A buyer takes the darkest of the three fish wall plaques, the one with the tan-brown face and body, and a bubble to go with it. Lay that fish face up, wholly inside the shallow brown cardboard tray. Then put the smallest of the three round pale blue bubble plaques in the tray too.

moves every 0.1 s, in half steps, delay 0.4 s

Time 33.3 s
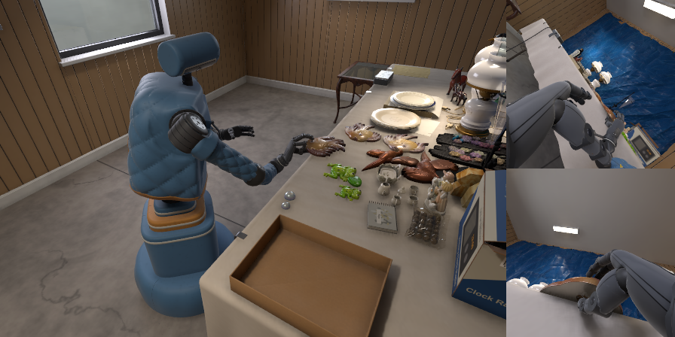C534 R563677555599488500488401499043t518518624i526577625m506578625r487540566e495672490 L481690610551482416416509447096t517513622i529394623m506393625r482393621e389649658

Ri500495500m500494500
Rt500504500i500495500m500494500
Rt500504500i500495500m500499499
Rt500504500i500495500
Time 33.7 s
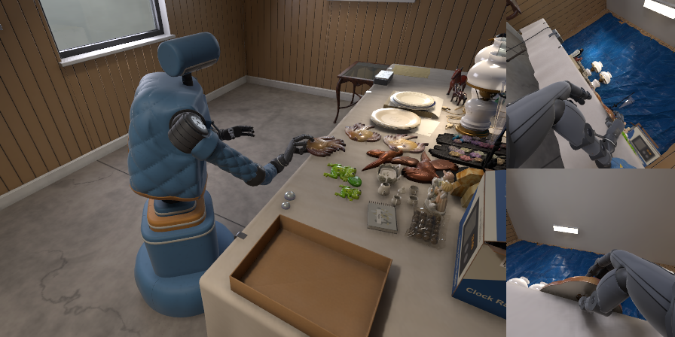C534 R563678555599488500488401500032t517522624i526571625m506570625r487540566e495672489 L481690610551482416416509447096t517513622i529394623m506393625r482393621e389650658

Rt500504500i500495500m500500499
Rt500504500i500500499
Rt500507498i500495498m500496499
Rt502522492i499487496m500488496r500500498
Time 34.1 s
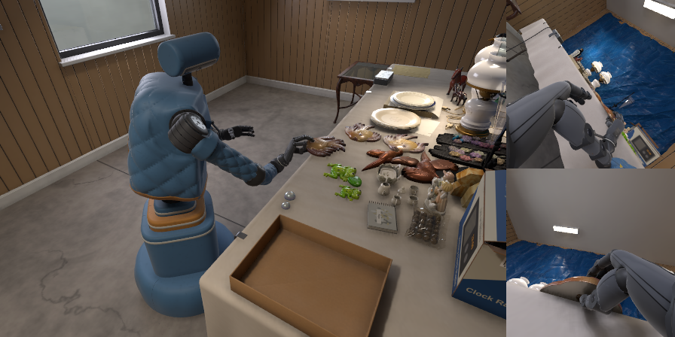C534 R563677555599488500488401500024t517526624i525566625m506568625r487540566e495672489 L481690610551482416416509447096t517513622i529394623m506393625r482393621e389649658

Rt504535484i498479493m500482492r500500497
Rt505538482i498478492m500481491
Ri498478491m500480491r500500497
Rr500500497
Rt506537482
Rr500500497
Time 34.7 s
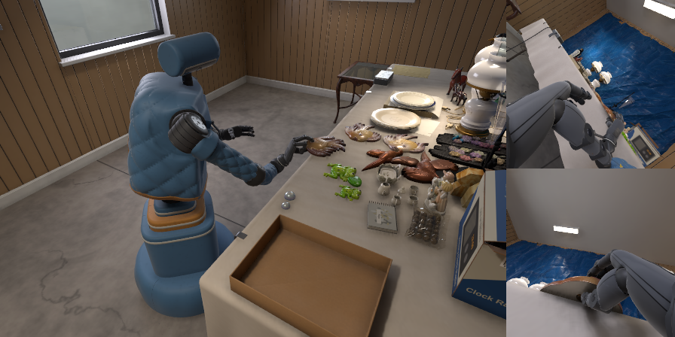C534 R563678555599488500488401500019t516530623i525564624m506566624r487540564e495672489 L481690610551482416416509447096t517513622i529394623m506393625r482393621e389649658

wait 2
R498482496500502504500r500501498
R496464494501502512500
R496436494503504520500
R494416494503506524500r500501499
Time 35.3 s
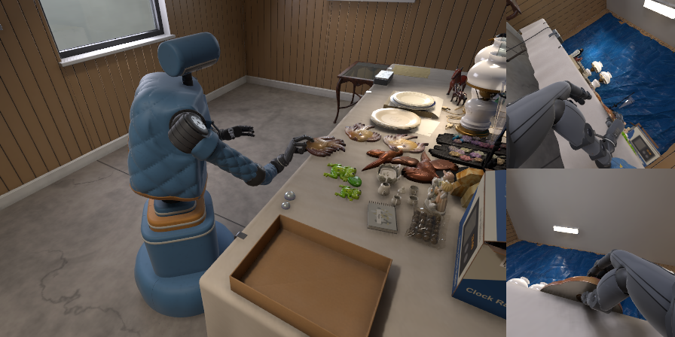C534 R563678555599488500488401500018t516530623i525564624m506566624r487540559e495672489 L481690610551482416416509447096t517513622i529394623m506393625r482393621e389649658

R492400494502506528500e528478466
R492394492502506530500e529474480
R492392492502506532500e524474495
R493396490502508532500e519474509
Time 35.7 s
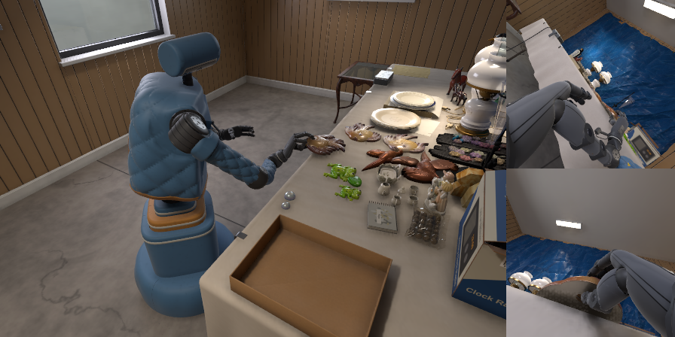C534 R563671554600498498498400499018t517530623i525564624m506566624r487541558e498672483 L481690610551482416416509447096t517513622i529394623m506393625r482393621e389649658

R499396478502508530500e521470513
R508400462502510530500e525466510
R522418439501512524500e524468493
R531438422501512516500e522474471
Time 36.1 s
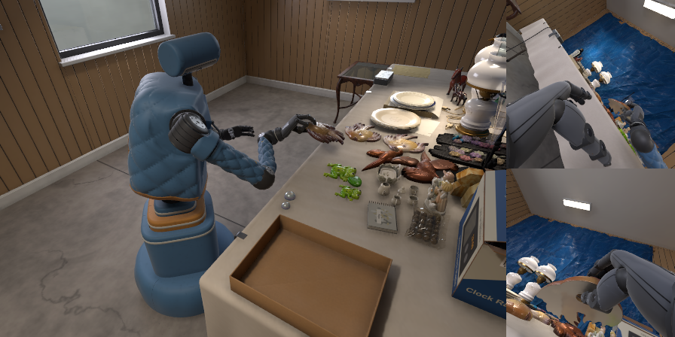C534 R562651553597523493523403497018t517530623i525564624m506566624r487542557e504667478 L481690610551482416416509447096t517513622i529394623m506393625r482393621e389649658

R537462410502512508500e517484451
R540478404500512502500e510492436
R538490402500510500500e502498428
R532492400500510498500e497500424
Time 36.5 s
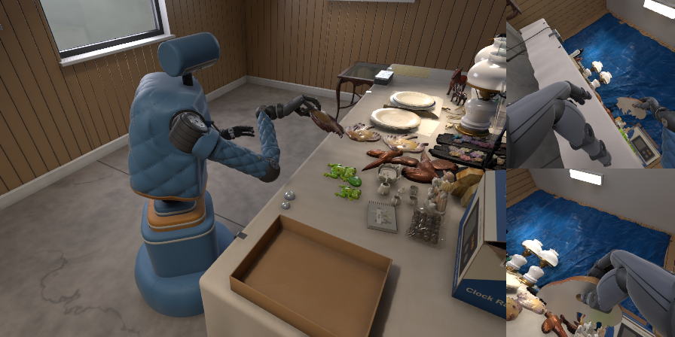C534 R564631545588546487545411493018t517530623i525564624m506566624r487542557e509660479 L481690610551482416416509447096t517513622i529394623m506393625r482393621e389649658

R524494397500512498500e493500423
R520494395498512498500e489498423
R518494395498510498500e485496421
R514494395500510498500e481494423
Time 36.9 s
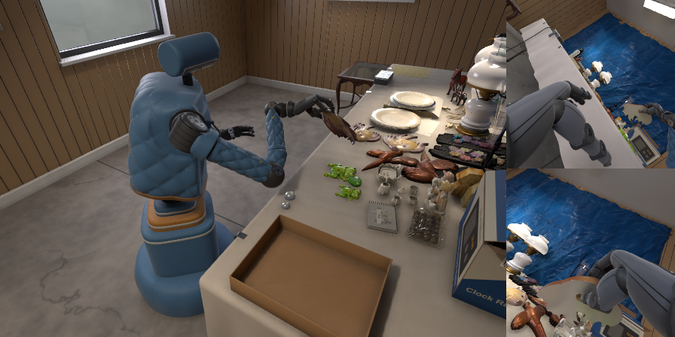C534 R573627524584550480549414488018t517530623i525564624m506566624r487542557e511658465 L481690610551482416416509447096t517513622i529394623m506393625r482393621e389649658

R508494394500510498500e476492424
R504494394500512498500e472490424
R500494394500512500500e468486424
R496494396498510500500e462484426
